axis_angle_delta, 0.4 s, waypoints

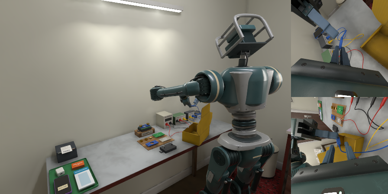R 497 -24 231, -40 74 -54, 47 -34 -82, 33. L 493 28 222, 26 -61 -75, -74 37 -56, 7. Base. Camera -684 793 629, 93 -29 -23, -30 -95 -4

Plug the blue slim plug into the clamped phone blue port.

right position: -1.2 2.3 -1.4; rotation: 0.97 0.23 0.00 0.5; gripper: 2.2
left position: 0.0 0.0 0.0; gripper: 0.0
